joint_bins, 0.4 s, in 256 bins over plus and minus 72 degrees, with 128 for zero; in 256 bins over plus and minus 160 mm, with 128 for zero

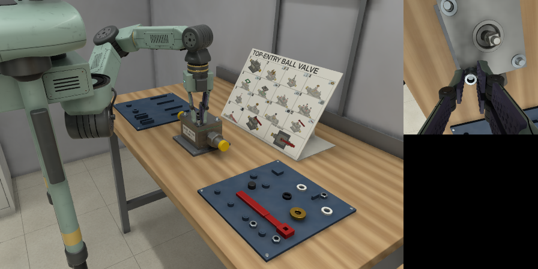R joints -66 109 65 129 60 96 -142, 552 -27 118, 1 0 -100, 96 -28 1, 16. Torso joints 587. Base. Camera 73 -834 534, 46 76 -46, 85 -52 0

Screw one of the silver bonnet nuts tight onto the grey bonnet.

128 129 127 127 127 129 128 29 128 128 128 128
